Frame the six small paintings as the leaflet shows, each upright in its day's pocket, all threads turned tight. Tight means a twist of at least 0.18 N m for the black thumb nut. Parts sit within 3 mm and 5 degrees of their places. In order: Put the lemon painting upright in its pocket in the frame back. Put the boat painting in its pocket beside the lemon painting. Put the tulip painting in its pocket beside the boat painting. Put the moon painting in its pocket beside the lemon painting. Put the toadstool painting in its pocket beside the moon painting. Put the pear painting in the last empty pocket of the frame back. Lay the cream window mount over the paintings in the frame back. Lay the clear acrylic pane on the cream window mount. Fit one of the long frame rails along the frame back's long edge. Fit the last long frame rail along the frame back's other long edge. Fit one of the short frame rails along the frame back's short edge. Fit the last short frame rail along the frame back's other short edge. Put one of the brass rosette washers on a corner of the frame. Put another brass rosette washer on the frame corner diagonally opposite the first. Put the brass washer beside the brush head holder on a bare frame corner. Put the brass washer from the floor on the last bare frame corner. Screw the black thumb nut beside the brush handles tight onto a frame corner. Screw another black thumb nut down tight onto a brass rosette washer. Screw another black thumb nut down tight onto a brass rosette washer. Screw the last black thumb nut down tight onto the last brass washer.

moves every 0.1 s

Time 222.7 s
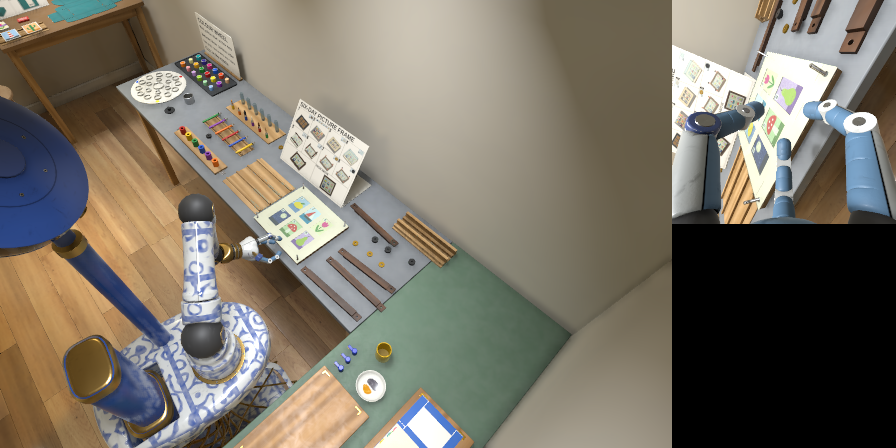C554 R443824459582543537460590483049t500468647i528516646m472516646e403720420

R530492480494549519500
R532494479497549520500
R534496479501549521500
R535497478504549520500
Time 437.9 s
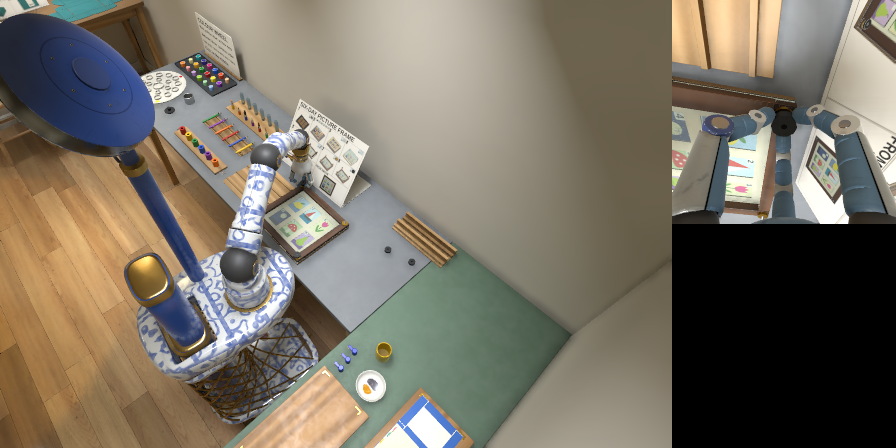C554 R464830546500600500597500526023t500481646i517509646m483509646e444728478

R500500500499559499500
R500500500500558500500
R500500500500558500500
R500500500499558499500
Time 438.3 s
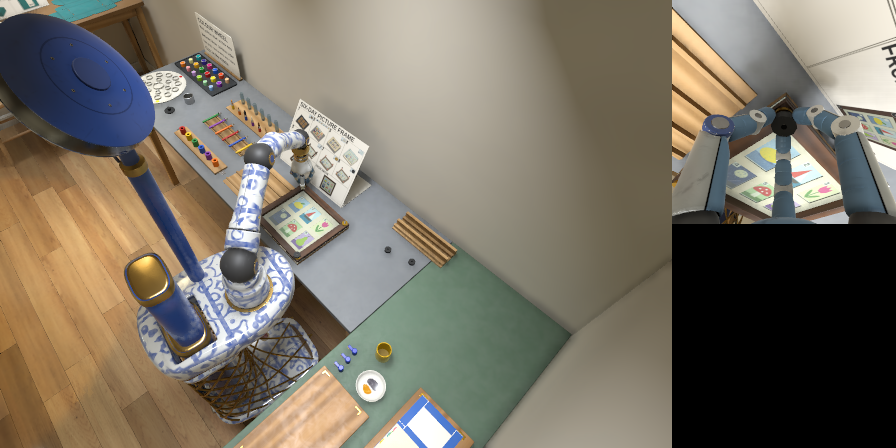C554 R464830546500600500584500445023t500481646i516510646m482509646e438729479

R500500500499559499500
R500500500500559500500
R500500500500558500500
R500500500499551499500
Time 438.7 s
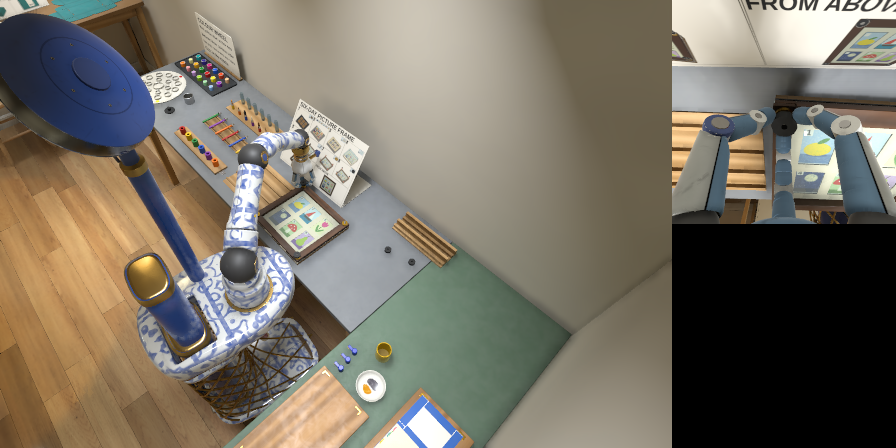C554 R464830546500600500525500403022t500481646i516510646m482509646e433731481

R500500500499541499500t500506498i493496497m508496496
R500500500500524500500t500502499i497498499m503498499
R500500500500508500500t500499500i499500500m499500500
R500500500500490500500i500501500
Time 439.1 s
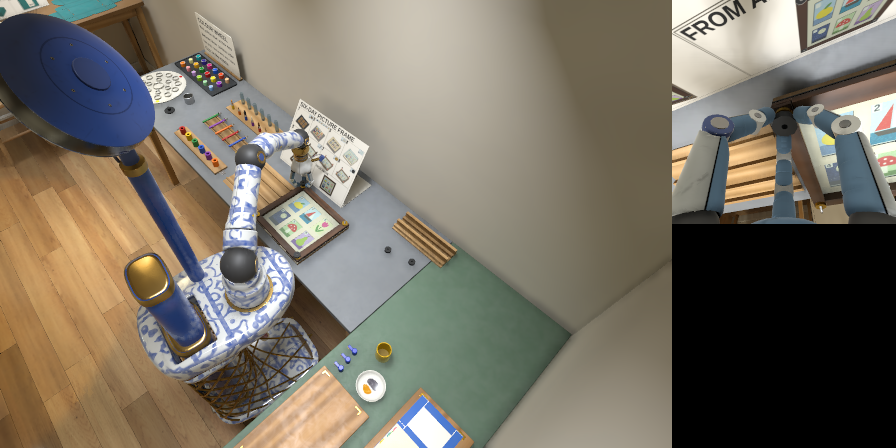C554 R464830546500600500486500401024t500480646i517510646m482510646e431732481

R500500500500475500500t500498500i501501500m498500500
R500500500500460500500t500498500i502501500m498501500
R501500500501449500500t500498500
R500499500501443501500i502500499
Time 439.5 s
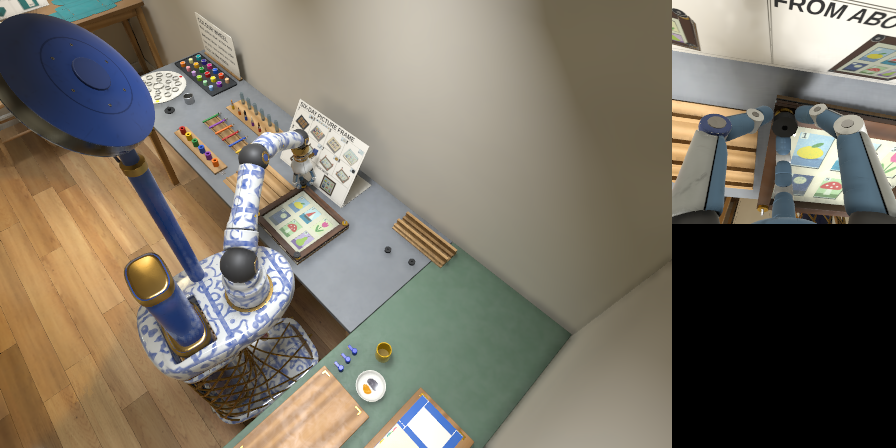C554 R464830546500600500547500412029t500478646i519511647m480511647e434730480

R500499499500442501500t500499500m499501500
R500499500500442500500t500499500i501501500
R500500500501441500500t500498500i501501501
R500500500501441501500
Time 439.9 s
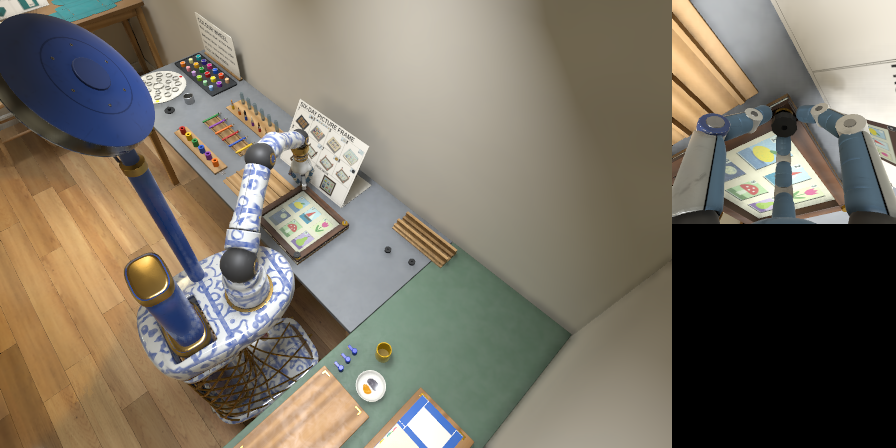C554 R464830546500600500597500477032t500476646i521512646m479511647e439729479

R501499499500442501500m500501500
R501499500500442500500
R500499500501442500500
R500500500501441501500
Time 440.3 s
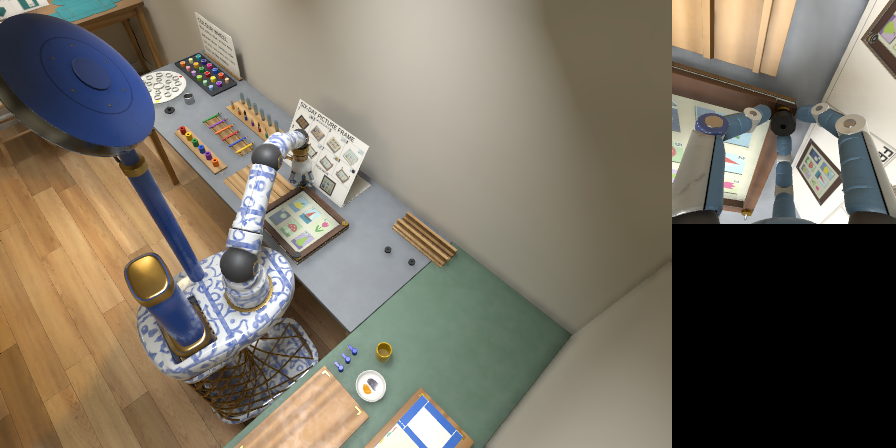C554 R464830546500600500587500548032t500475646i521512647m479512647e445728477

R500500499500441501500
R500500500500442500500
R500499500501442500500
R500499500501442500500
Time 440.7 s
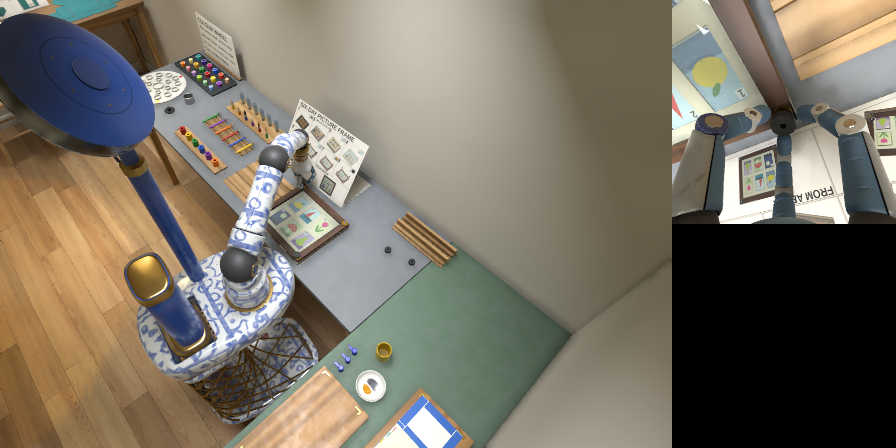C554 R464830546500600500521500598032t500475646i521512647m479512647e451728476

R501500499500442500500
R500500500500442500500
R500500500500441501500
R500500499500441501500
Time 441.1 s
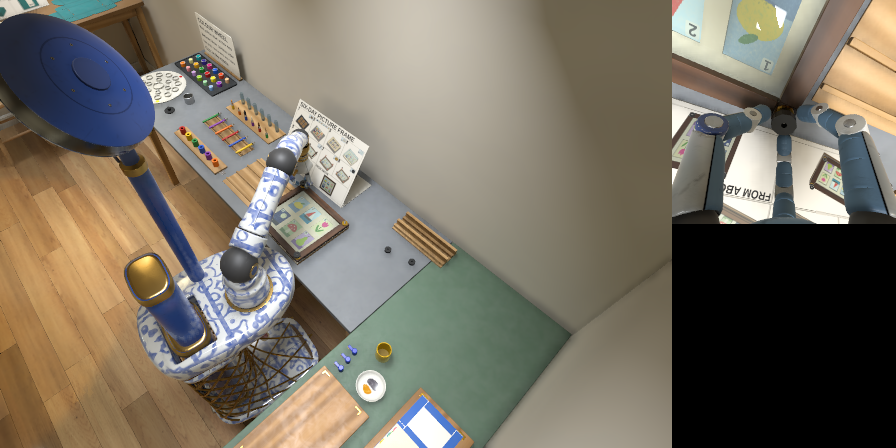C554 R464830546500600500433500574032t500475646i521512647m479512647e456730474

R500500499501442500500
R500499500501442500500
R500499500500442500500t500501500i498499500m501499500
R500500500500449500500t500506500i495497500m506496500
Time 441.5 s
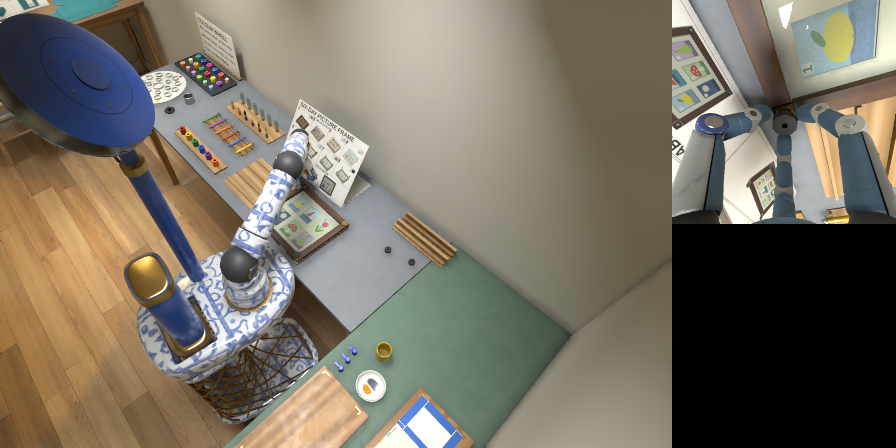C554 R464830546500600500400500510032t500476646i521512647m479512647e461732473

R500500500501459500500t500510500m509495500
R500500500501475500500t500507501i495497500m504497500
R500500499500490500500t500499500i498498499m502499499
R500500499t500502498i494495497m507497497
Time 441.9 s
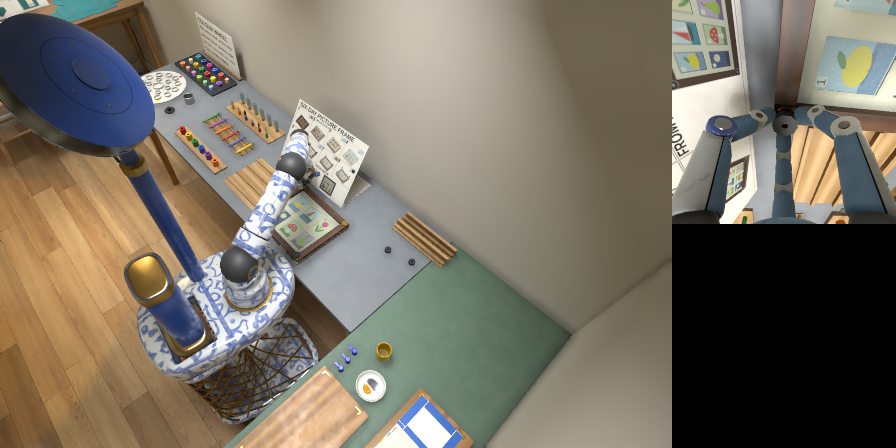C554 R464830546500600500405500470025t500480647i517511647m482510648e464732472

Rt500506496i490493494m512494494
R500500500500501500500t500508496
R500500500500511500500i491493495
R500500500500526500500
R501500500499541500500t500504498i494496497m508496496
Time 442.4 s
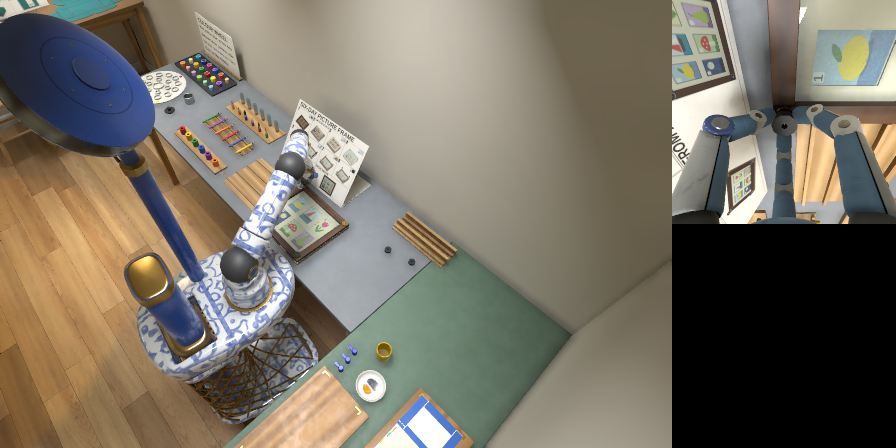C554 R464830546500600500401500487022t500481646i517509646m483510647e463732473

R501500500499551500500i492497497
R500500500500557500500t500505498i491496496m509494496
R500500499500559500500t500506498i489496496
R500500499499559500500i489496495m509493495
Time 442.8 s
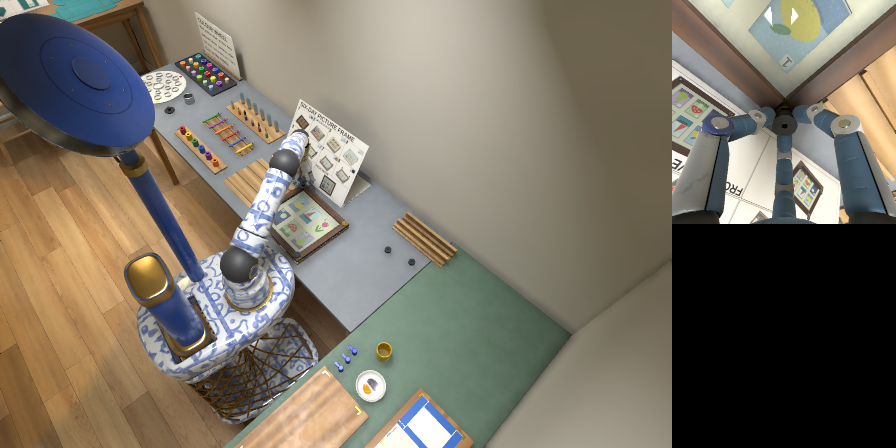C554 R464830546500600500421500561023t500481646i518509647m484510647e458730474

R500500500499558500500
R500500500499558500500
R500500500499559499500t500507497
R500500500499559499500
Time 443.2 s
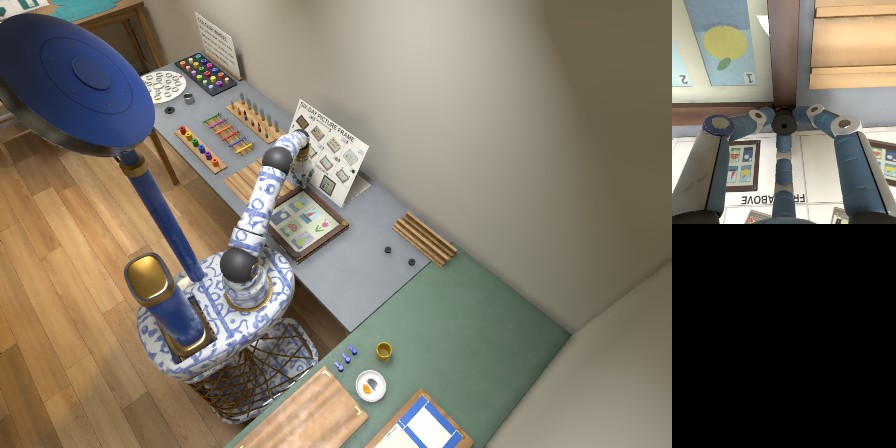C554 R464830546500600500493500600022t500481646i517509646m484509646e452729476

R500500500500558500500
R500500500500558500500
R500500500500559500500
R500500501499559499500
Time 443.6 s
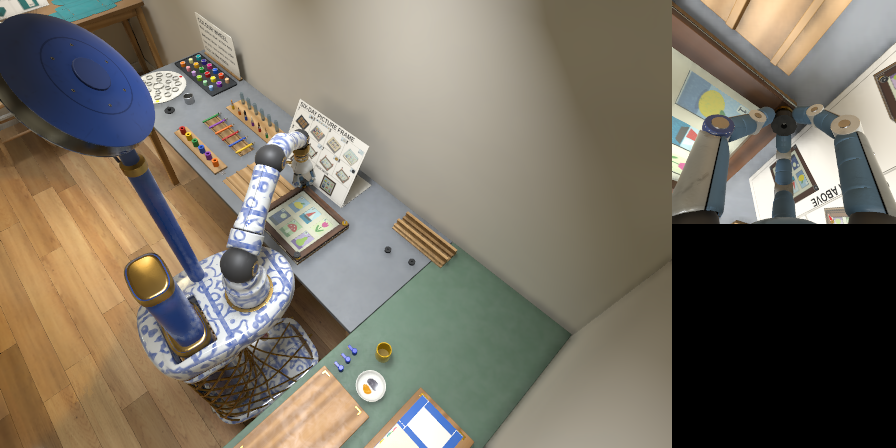C554 R464830546500600500570500571022t500481646i517509646m483509646e447728477

R500500501499558499500
R500500501500558500500i490497496
R500500500500559500500
R500500500500559499500
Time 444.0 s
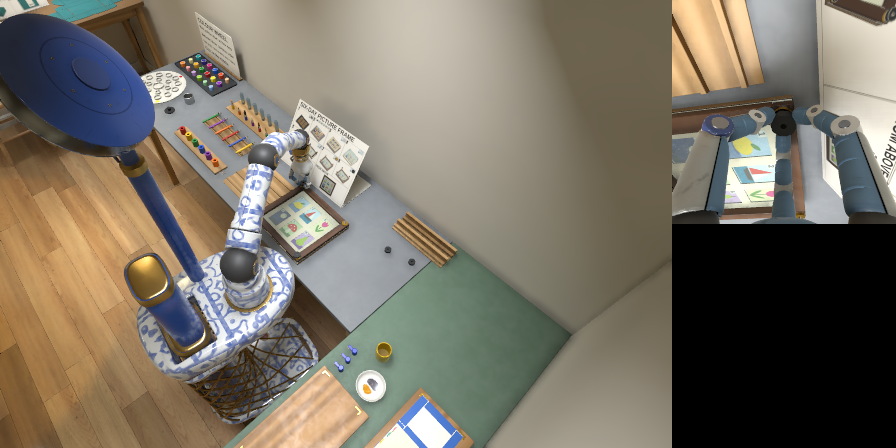C554 R464830546500600500600500495022t500480646i516509646m483509646e441729478

R500500500499559499500
R500500500499558500500
R500500500500558500500
R500500500500558499500
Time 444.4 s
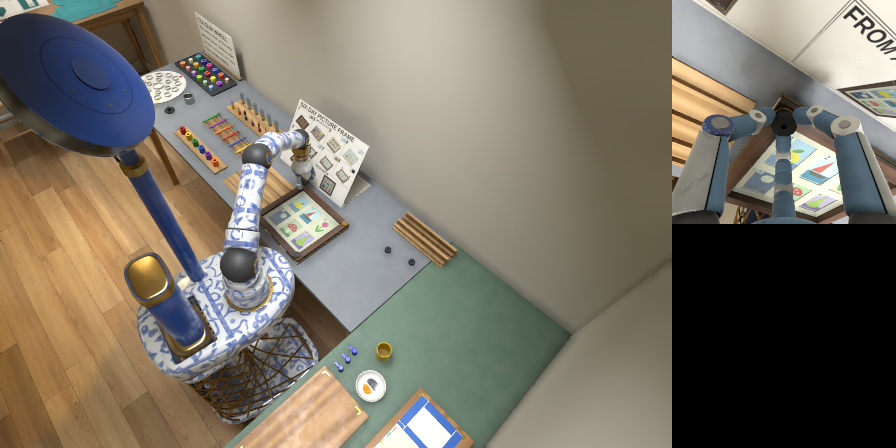C554 R464830546500600500562500422022t500481646i516510646m483509646e436730480

R500500500499558499500
R500500501499551500500
R501500500500541500500t500506498i492497497m509495496
R500500500500524500500t500502499i497499499m504498499
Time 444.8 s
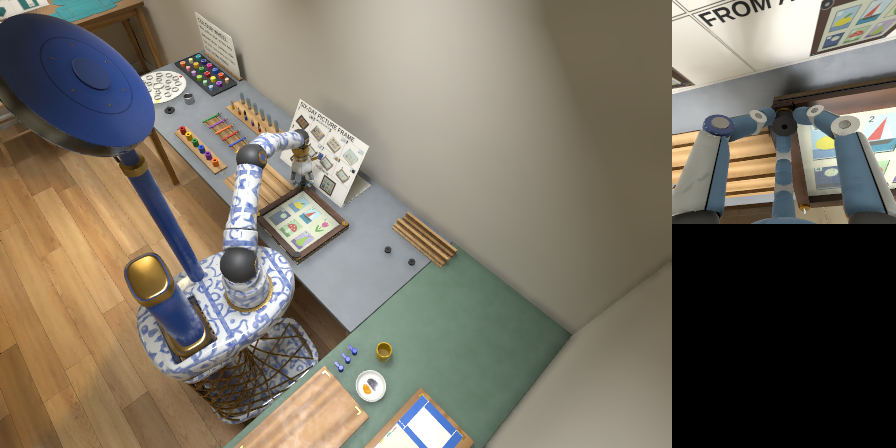C554 R464830546500600500494500400022t500481646i517510646m483510646e431731481

R500500500500508500500t500499500i500499500m499500500
R500500500500490500500t500498500i501500500m499500500
R500500500500476500500t500498500i501501500m498500500
R501500500500461500500t500497500i502501500m498501500
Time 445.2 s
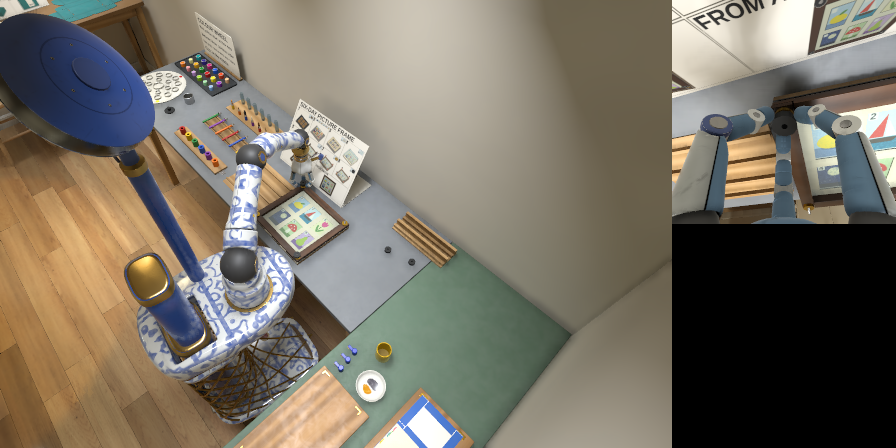C554 R464830546500600500497500400026t500479646i518511647m481510647e432731481

R500500500501449500500
R500500500501443500500
R500499499500441500500i501501500m499501500
R500499500500441500500i501501500
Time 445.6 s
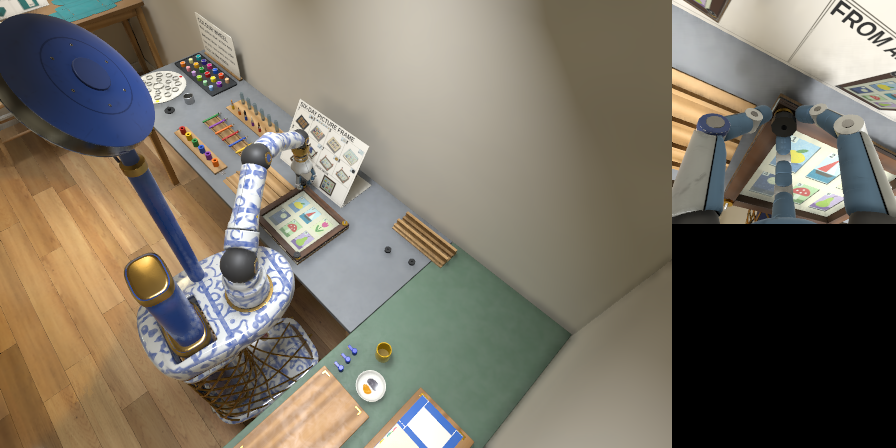C554 R464830546500600500572500431030t500477646i520512647m480511647e436730480

R500500500501441501500t500499501
R500500500501442501500i501500500
R501499499500442500500t500499500i501500500m500501500
R500499500500442500500
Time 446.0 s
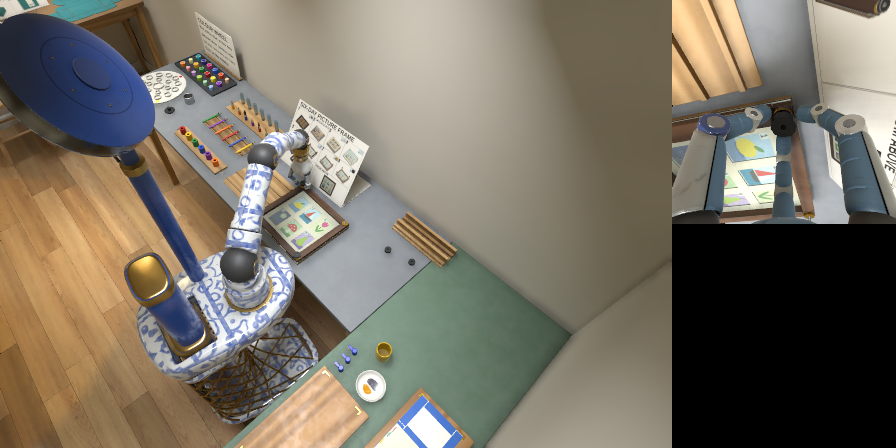C554 R464830546500600500600500508032t500476647i521512647m479512647e442728478

R500500500501442501500
R500500500501441501500
R501499500500441500500
R500499500500442500500
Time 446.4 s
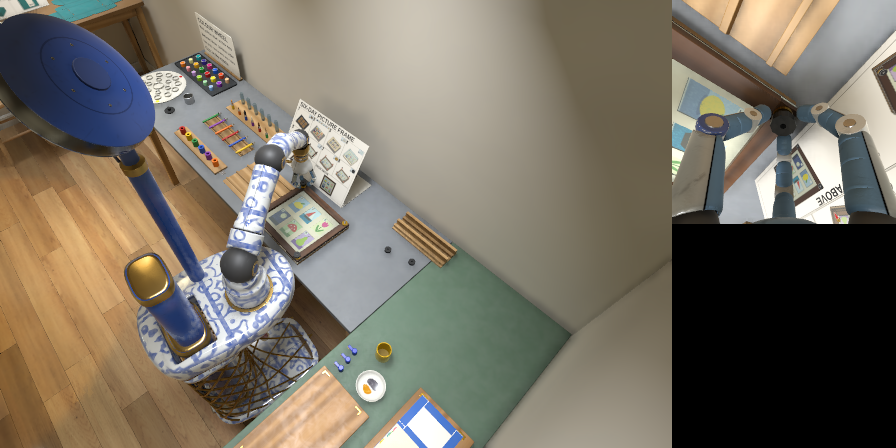C554 R464830546500600500567500574032t500476646i521512647m479512647e448728477

R500500500500442500500
R500500499501442501500
R500500499501442501500
R500500500500442500500
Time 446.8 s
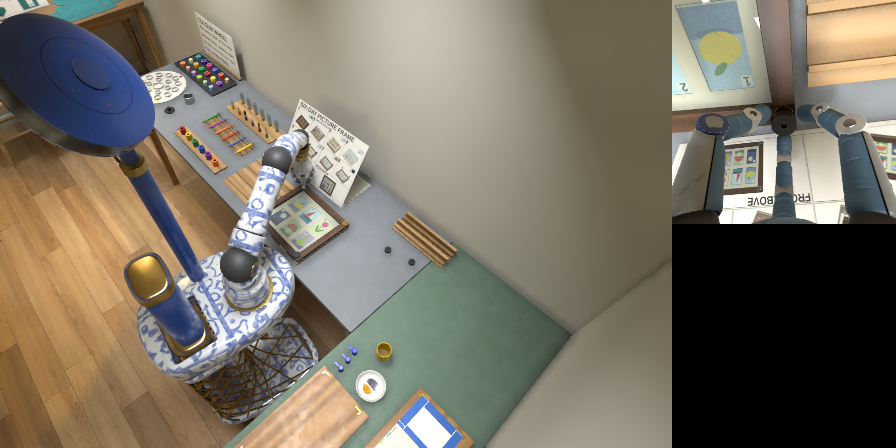C554 R464830546500600500479500598032t500476646i521512647m479512647e454729475

R500500500500441500500
R500500500500442500500
R501499499501442501500
R500499500501442501500
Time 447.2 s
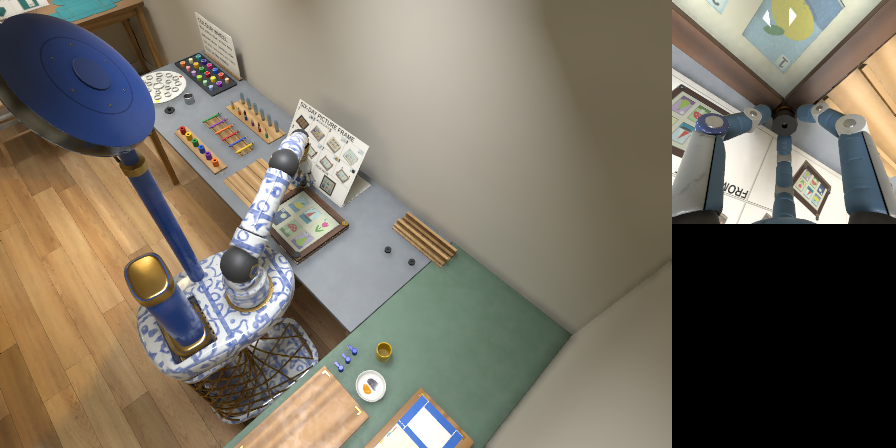C554 R464830546500600500413500550032t500476646i521512647m479512647e459731474

R500500500501442500500t500501501i498499500m502498500
R500500500500449500500t500507501i495497500m505497500
R500500499500459500500t500510500
R500499500500475500500t500506500i495497500m505497500
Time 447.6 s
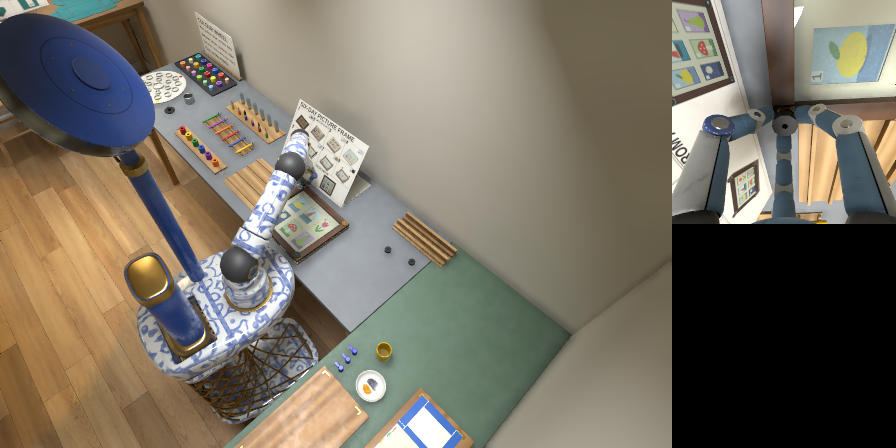C554 R464830546500600500402500479025t500481647i518511647m482510647e463733473

R500499500501490500500t500502499i498498499m503499499
Rt500505497i494496497m508496496
R500500500500500500500t500508496i490493495m512494494
Rt500509496i490493495m512494494
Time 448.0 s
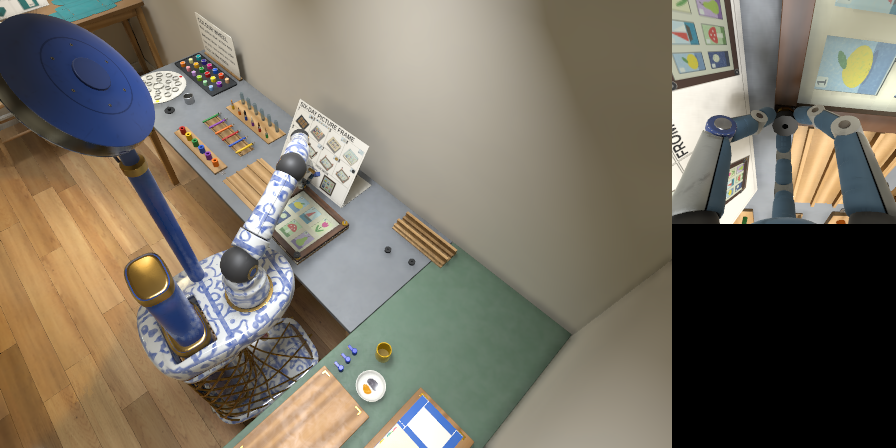C554 R464830546500600500405500470023t500481647i517511647m482510647e464733472

Ri490493495
R500499499500501500500
R500500499500511500500i490494495
R500500500500525500500
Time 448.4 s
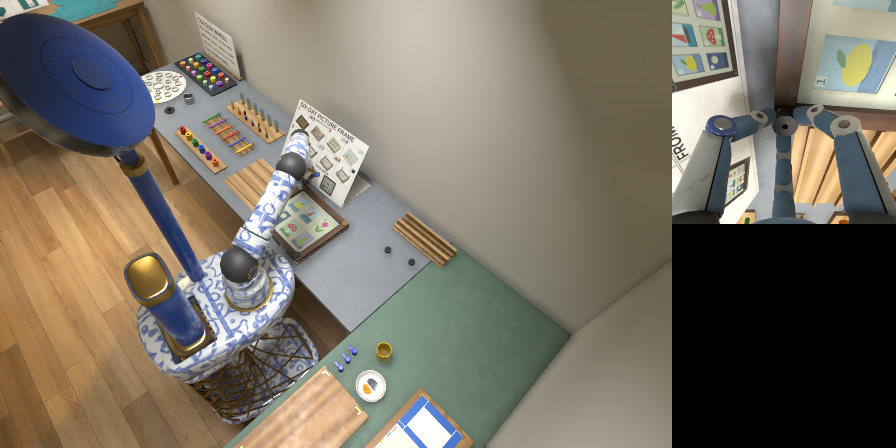C554 R464830546500600500403500476022t500482647i517509647m483510647e463733472

R500500499500541500500
R500500499499552500500
R499500500499557500500
R499500500499558500500
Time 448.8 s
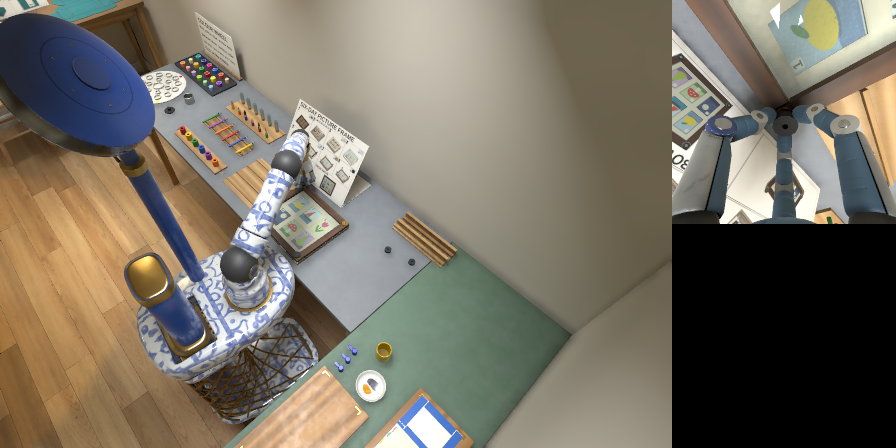C554 R464830546500600500410500543022t500482647i518509647m484510647e459731474

R500500500499559500500i488497495m510494495
R500500500499559499500
R499500500500558499500
R499500500500558499500
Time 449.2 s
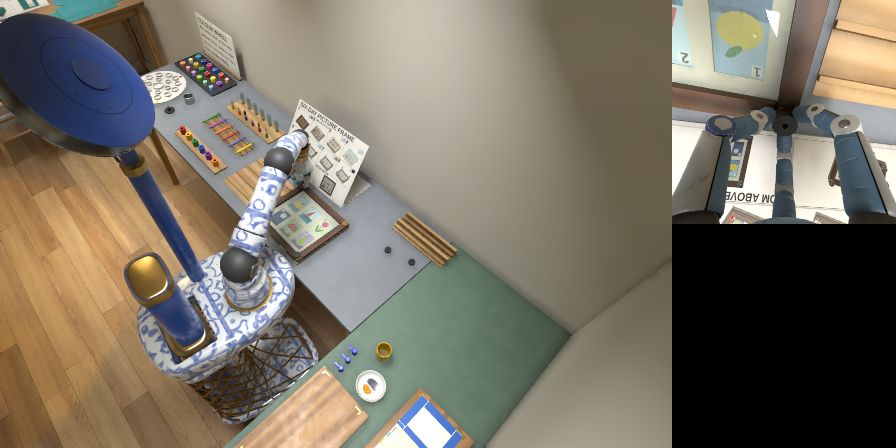C554 R464830546500600500472500596022t500482647i518509647m484510646e454729475

R500500501500559500500
R500500501499559500500
R500500501500559500500
R500500501500558500500
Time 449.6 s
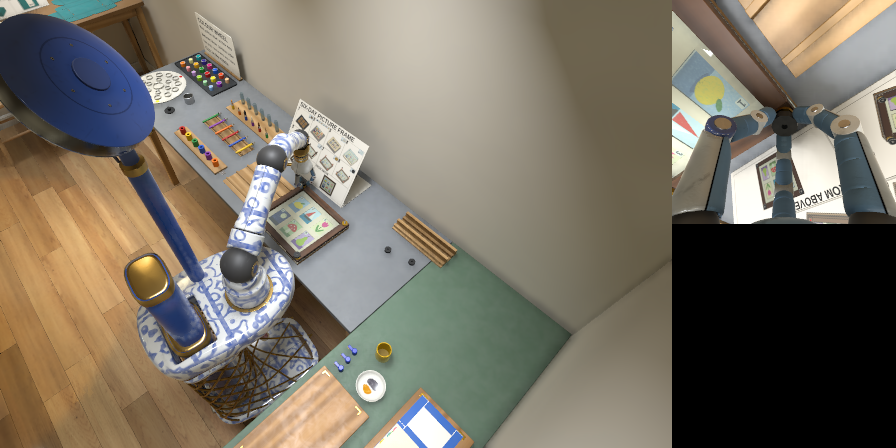C554 R464830545500600500554500584022t500481647i517509646m483509647e448728477

R500500501500558500500
R500500501499558500500
R500500501499559499500
R501500501499559499500
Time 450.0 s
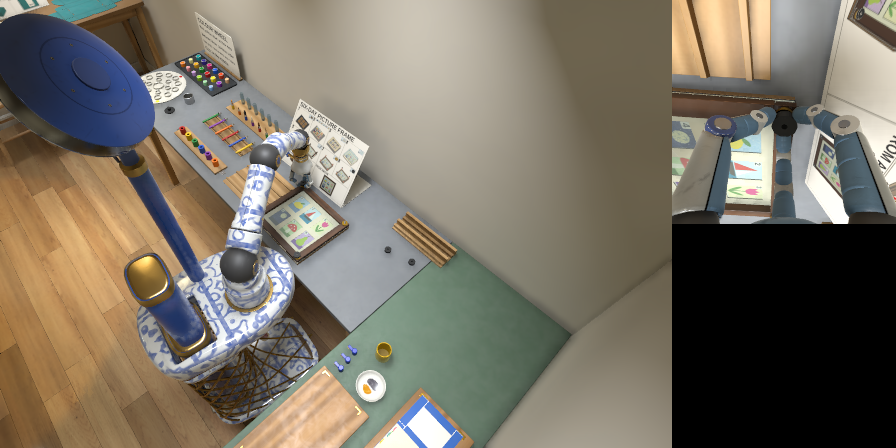C554 R464830546499600500596501527022t500482647i517509646m483509647e442729478

R501500500500559499500
R501500500500558499500
R501500500500558500500
R501500500499558500500
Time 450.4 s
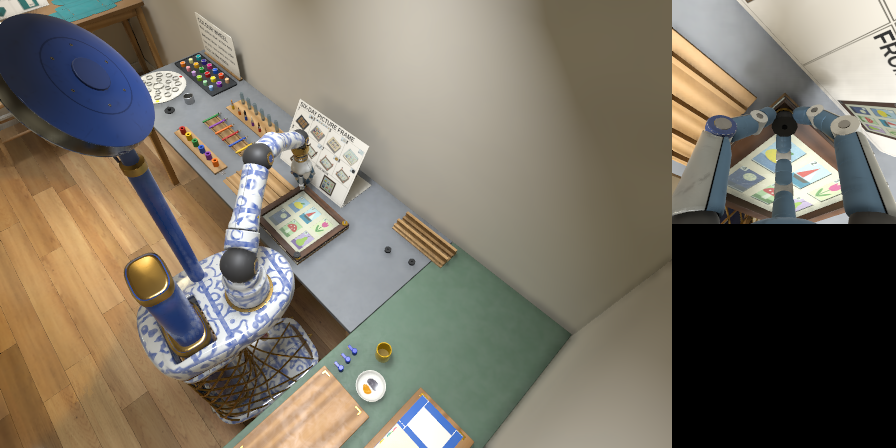C554 R464830546500600500577500437022t500482647i517510646m482510647e437729480

R501500500499559500500
R501500500499558499500
R500500499500551499500
R500500499500541499500t500507497i491497496m509495496
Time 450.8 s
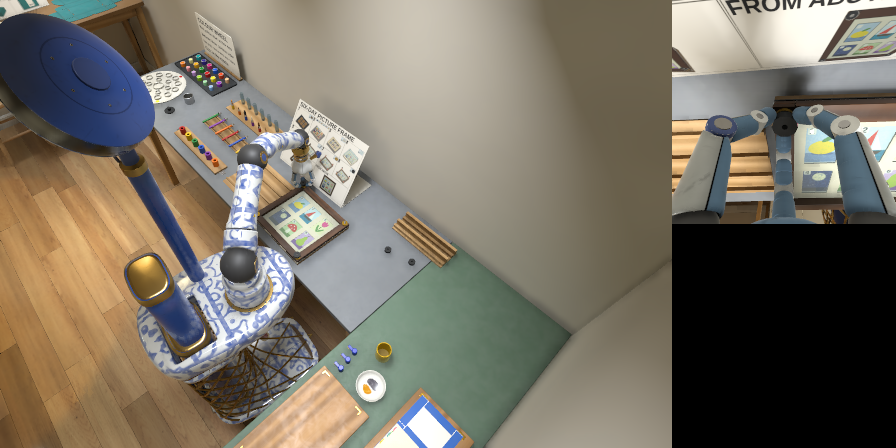C554 R464830546500600500508500400022t500482647i517510646m483510647e432731481

R500500499500524500500t500503499i496499499m504498499
Rt500499500i500501500m499500500
R500500499500490500500i501501500m499501500
R500500500500475500500t500498500i501501500m498501500
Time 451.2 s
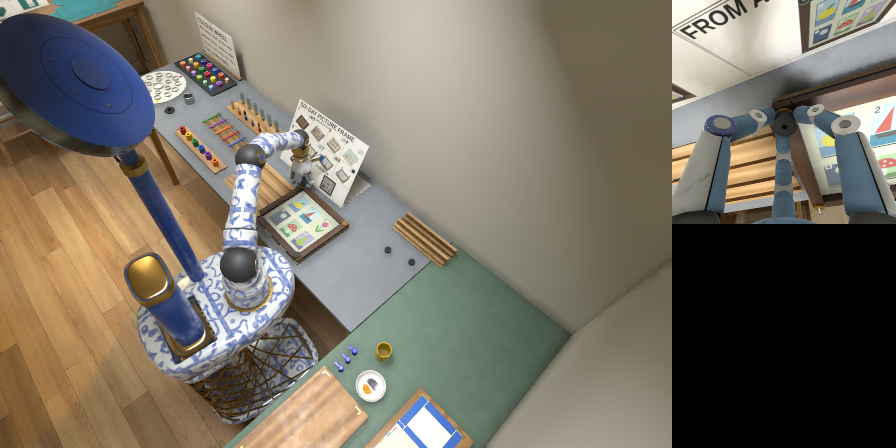C554 R464830546500600500492500400025t500480647i518510647m481510647e431731481

R500500500500460500500t500498500i502501500
R500500500500449500500t500496500i503502500m497502500
R500499500500443500500
R501499500501442500500i502501500m499501500
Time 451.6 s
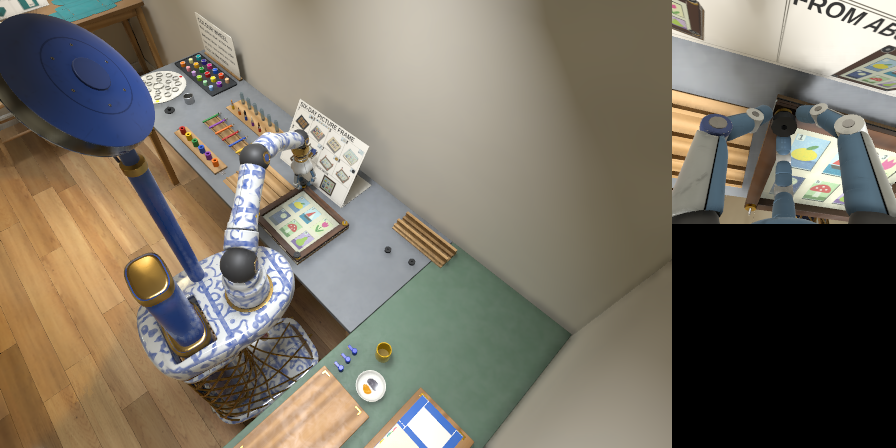C554 R464830546500600500556499417031t500477647i520512647m479512647e435730480

R500499500501442501500
R500500499500442501500
R500500500500441500500
R501499500501441500500
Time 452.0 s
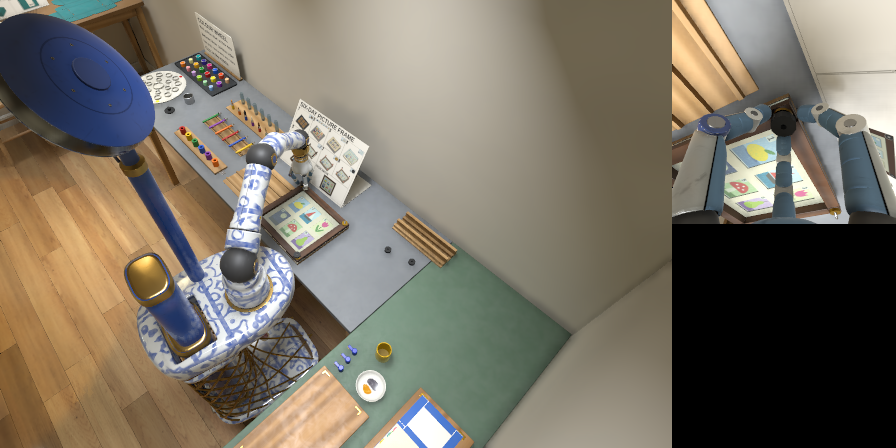C554 R464830546500600500599500487033t500476647i521513647m479512647e441729479

R500499500501442501500
R500499500500442501500
R500500500500442500500
R500500500501441500500
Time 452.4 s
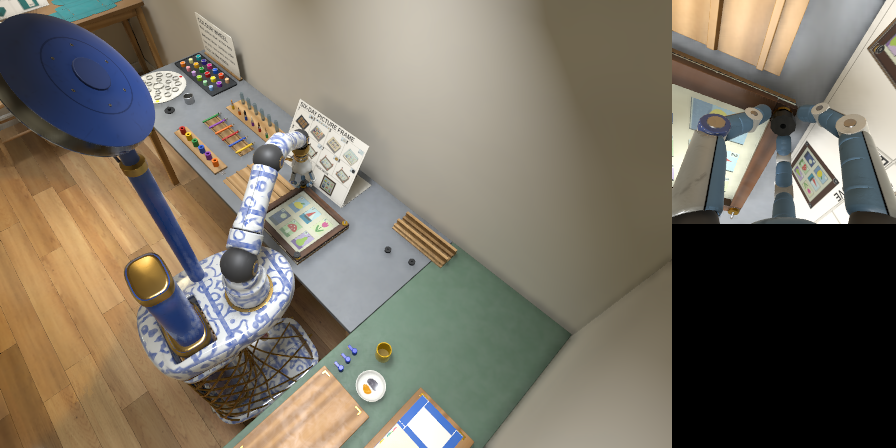C554 R464830546500600500575500566033t500476647i521513647m479512647e446728477

R500500500501441501500
R500499499500442500500
R500500499500442500500
R500499500500442500500
